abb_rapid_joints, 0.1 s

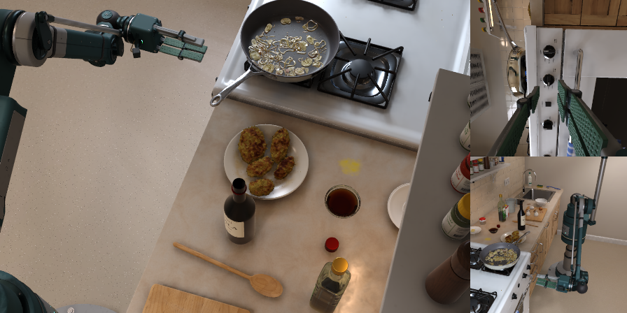R joints -54 75 144 -90 100 0, 822 596 836, 71 -71 0, 0 0 -100, 44. Torso joints 182. Camera 448 -535 2349, 18 43 -89, 90 -43 -2
MoveAbsJ [-54.5,75.4,144.0,-89.8,99.6,0.1], vmax, fine, tool0;
g_MoveTo 43.9;
Set_torso [182.3];

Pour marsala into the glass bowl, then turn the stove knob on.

Stop;
